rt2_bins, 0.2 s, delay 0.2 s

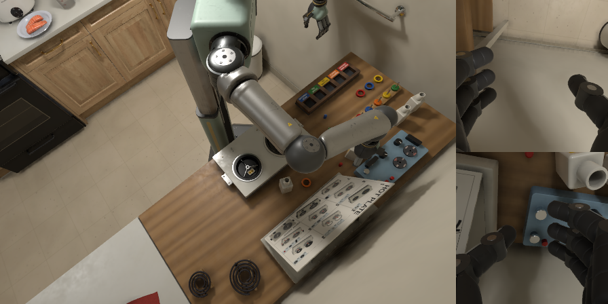R 569 -336 178, 14 -1 -99, 51 86 6, 31, tips 0 -25 145, 23 24 146, 0 23 146, -23 24 147. L 393 343 185, 0 0 -100, -75 66 0, 73, tips 0 46 145, 23 -45 147, 0 -45 147, -23 -45 147. Base. Camera 226 -770 1204, -17 38 -91, 98 12 -13

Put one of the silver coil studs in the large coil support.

0 157 105 116 128 128 128 194 128 128 128 128 128 128 128 128 128 128 128 128 127 128 128 128 128 128 105 128 128 128 128 128 128 128 128 128 128 128 128 128 128 128
